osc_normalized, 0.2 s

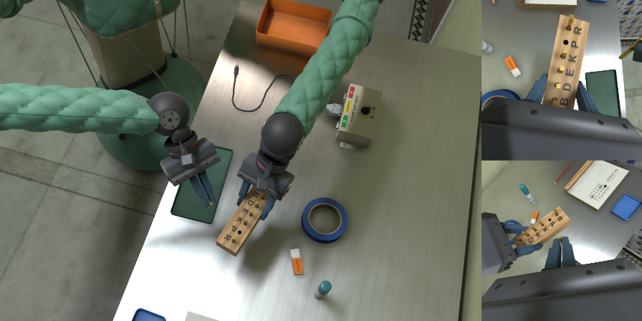R 844 -157 189, 66 2 -75, 2 -100 0, 5. L 891 -69 122, 22 -44 -87, -90 -44 0, 52. Camera 1224 -324 1194, -37 25 -89, 52 85 1

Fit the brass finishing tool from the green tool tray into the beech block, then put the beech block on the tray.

[0.074, -0.007, 0.020, 0.017, -0.128, 0.228, 1.00, 0.000, -0.001, 0.000, 0.000, 0.000, 0.000, 0.31]
